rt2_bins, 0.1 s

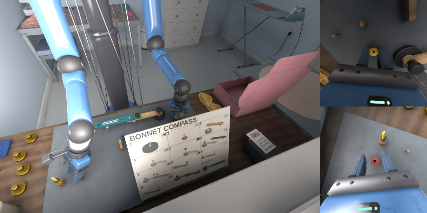R 545 -383 71, 15 -47 -87, -95 -31 0, 45. L 494 165 31, 0 0 -100, -67 -74 0, 26. Base. Camera 855 -206 689, -54 38 -75, 53 85 4

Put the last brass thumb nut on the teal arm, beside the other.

0 128 128 128 128 128 128 132 129 119 135 128 128 126 211 128 128 128
